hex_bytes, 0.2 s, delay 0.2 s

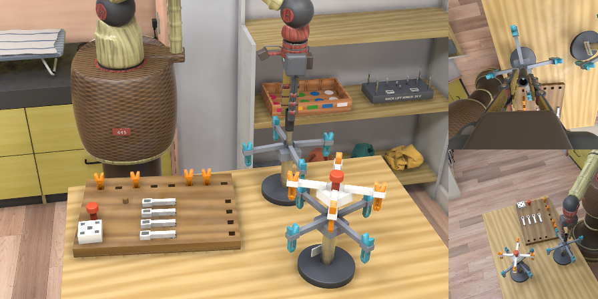R 177 790 1431, 0 100 -1, 5 -1 -100, 23. Camera 1059, 0 54 84, 100 0 0

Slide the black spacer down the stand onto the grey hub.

7FB7FA8E7800800800DA2
